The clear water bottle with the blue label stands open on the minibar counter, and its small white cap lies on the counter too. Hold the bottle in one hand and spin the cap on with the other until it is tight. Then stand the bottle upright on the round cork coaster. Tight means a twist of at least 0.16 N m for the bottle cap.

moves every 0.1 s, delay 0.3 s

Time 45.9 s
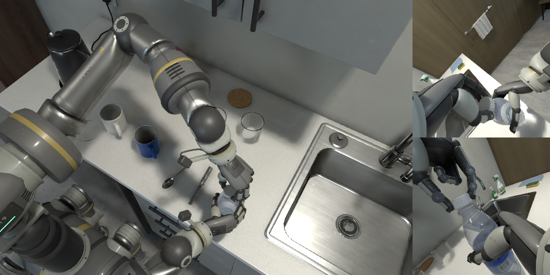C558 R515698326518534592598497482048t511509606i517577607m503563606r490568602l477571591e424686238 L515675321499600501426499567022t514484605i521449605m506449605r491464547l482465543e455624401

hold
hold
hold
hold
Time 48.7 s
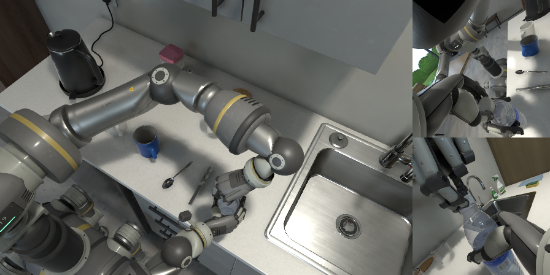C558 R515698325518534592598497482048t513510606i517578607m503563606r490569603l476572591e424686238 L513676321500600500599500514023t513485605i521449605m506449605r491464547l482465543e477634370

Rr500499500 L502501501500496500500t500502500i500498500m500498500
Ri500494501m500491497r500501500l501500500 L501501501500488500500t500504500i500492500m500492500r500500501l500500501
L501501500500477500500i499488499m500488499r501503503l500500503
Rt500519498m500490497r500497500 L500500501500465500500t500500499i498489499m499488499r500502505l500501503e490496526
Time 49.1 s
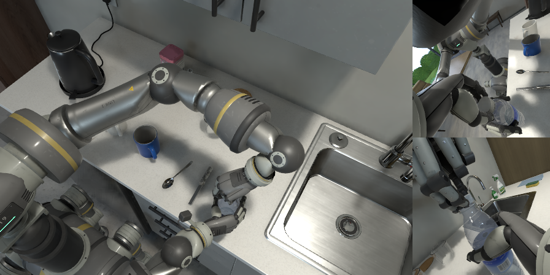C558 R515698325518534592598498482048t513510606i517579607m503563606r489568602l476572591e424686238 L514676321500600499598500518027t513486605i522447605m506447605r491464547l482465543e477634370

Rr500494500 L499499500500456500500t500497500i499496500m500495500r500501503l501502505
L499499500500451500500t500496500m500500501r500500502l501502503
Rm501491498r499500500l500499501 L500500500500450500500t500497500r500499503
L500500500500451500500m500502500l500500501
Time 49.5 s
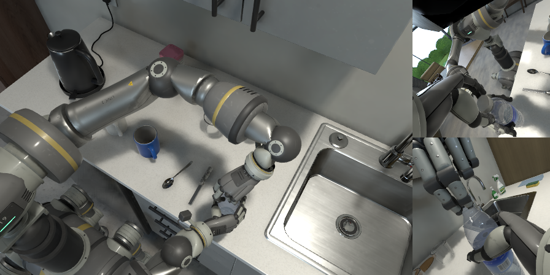C558 R515698326518534592598497482048t513511606i517579607m503564606r489569603l476572591e424686238 L514676321500600500588500548041t513489605i521436605m506436605r492466550l481465545e475634377

L500499500499451500500r500499503l500500502
Rm500490497r501496500 L500499500499451500500r500500502
Ri501493501l500501500 L500499500499452500500t499499500
L500500499500454500500
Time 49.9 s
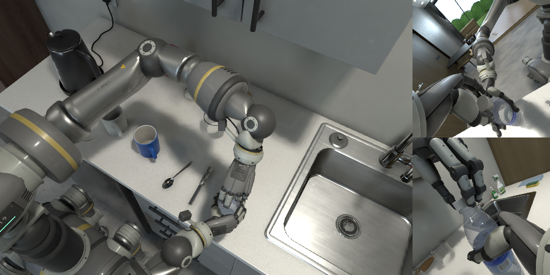C558 R515698326518534592598497482047t513512606i517579607m503564606r489569603l476572592e424686238 L514676321500600501533499594037t513486604i520436605m506436606r492466553l482467548e467635393

Rt500518498m501490497r500499500 L499500499500456500500
L499499499500457500500
L500499500499457500500
Rr500496499 L500500500499456500500
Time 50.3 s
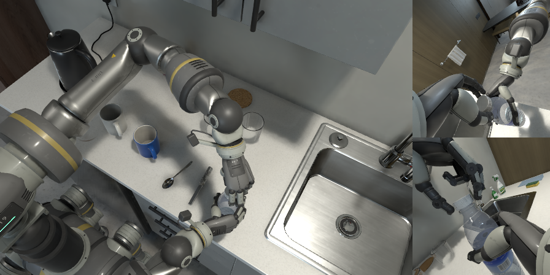C558 R515698326518534592598497482046t513512606i518578607m503564606r489568603l476573592e424686238 L514676321500600500456500590036t512485604i520436605m506437605r492466555l482467550e457633404

L500500500500455500500
L500499500500456500500
Rr500499500 L500500500500461500500
L501500500499468500500e505486475
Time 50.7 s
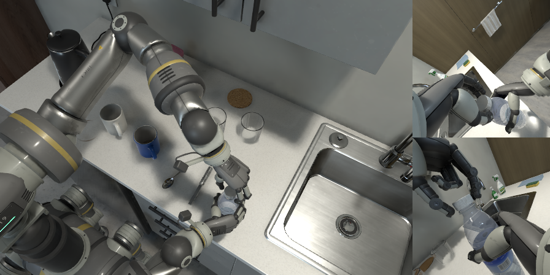C558 R515698326518534592598497482046t512512606i518577607m504564606r489569603l476574592e424686238 L514676321500600500411500545035t512484604i520436605m506437605r492466555l482467550e452616397

Rr500497500 L501500500499481500500
hold
hold
hold
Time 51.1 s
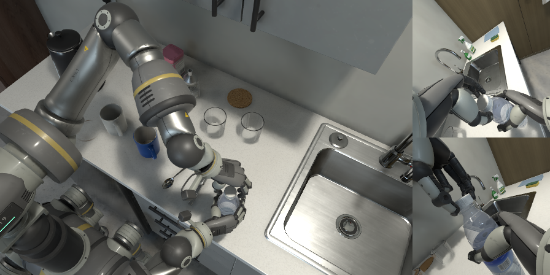C558 R515698325518534592598497482046t512512606i518577607m504564606r489569603l476574592e424686238 L514676321500600500400500494035t512484604i520436605m506437605r492466555l482467550e453608387

L500500499500501500500t500499500i499502500m500502500
L500500500500502500500t500496500i499505500m500505500
L500499500500502500500
L499499500500502500500t500496500i500505500m500505500
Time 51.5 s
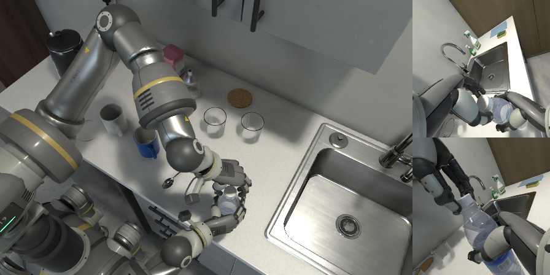C558 R515698325518534592598497482046t512512606i518577607m504564606r489569603l476574592e424686238 L514676321500600499400500492035t512484604i520436605m506437605r492466555l482467550e453608386

L500500500500502500500t500496500i500505500m500505500
L500500500500503500500t500496500i500505500m500501500
Lt500496499i500502499m500503499
L499500500500504500500t501484496i499506498m499508497r500500499l501500498
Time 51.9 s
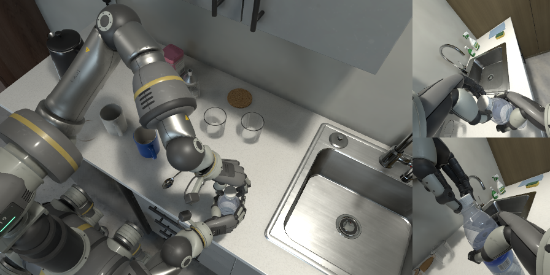C558 R515698325518534592598497482046t512512606i518577607m504564606r489569603l476574592e424686238 L514676321500600499400500495027t512481604i520441605m506441606r492466555l482467550e453609387

L500500500500513500500t503474491i499512496m499513495r500500498
L500500500500524500500t503472489i498514496m499514494
L500500501500534500500t502472489i498515495m500515493r500500498l501500498
L500500501500541500500m500515494r500500498
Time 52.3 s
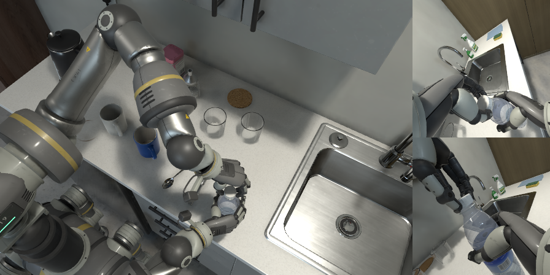C558 R515698325518534592598497482046t512512606i518577607m504564606r489569603l476574592e424686238 L514676321500600500400500499025t513480604i520443605m505442605r492466555l482467550e453610388

L500500500500544500500i498516495r500500498l500500498
L501500499501544500500r500500498l500500498e512545519
Rt501517499i499495501l500498500 L501500500501543499500
L501501501500543500500t501472489i499514496r500500498l500500498
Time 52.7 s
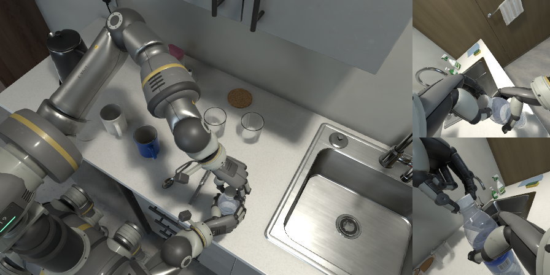C558 R515698325518534592598497482046t512512606i518577607m504564606r489569603l476574592e424686238 L514676321500600499410500545023t514478604i520443605m505443605r492466552l483467547e453621400

Rr500499500l501500500 L500500500500544500500
L499500499500545499500
Ri500494501m500491498r501500500l500499500 L500500499500546499500r500499498l500499499
Rr500498500l500499500 L500500500500546500500
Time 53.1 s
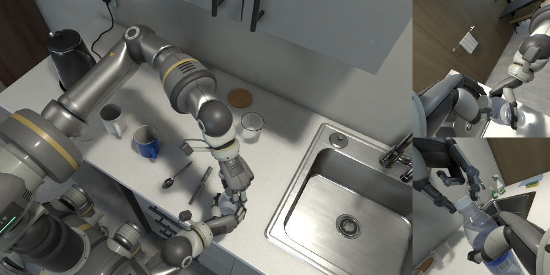C558 R515698326518534592598497482048t513511606i517579607m504563606r489568603l476572592e424686238 L514676321500600500462500593023t514478604i520444605m505443605r492466550l482467545e460636403

L500500499500546500500
Ri500493501r500496500 L500500499500545499500
L500500499500540499500
Rm500490497r500499500 L499500500500534500500t500472489i497515495r500499499l500499499
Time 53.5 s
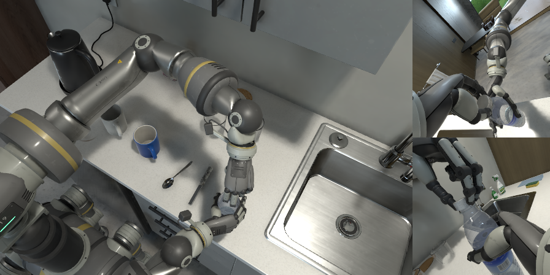C558 R515698326518534592598497482048t513511606i517579607m504564606r490569603l477572592e424686238 L514676321500600500521500598022t513478604i521444605m505443605r492465548l482466544e465636396

Ri500495501m500491498l500498500 L499500500500528500500
Rm500490498l499499500 L500500500501522500500
Rr500497499 L500500500501516500500t495471488m500512495
L500500500500512500500
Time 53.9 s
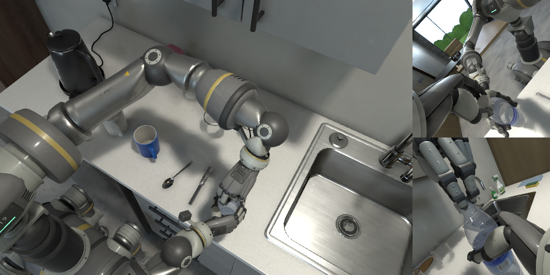C558 R515698325519534592598497481047t513511606i517578607m503564606r490568603l477573592e424687238 L514676321500600499572500569022t517479604i520444605m505444605r492465548l482466543e473634383

L499500500500507499500t492471488
Rt499518498i501493501r500499500l500499500 L499500500
hold
Lt491472488
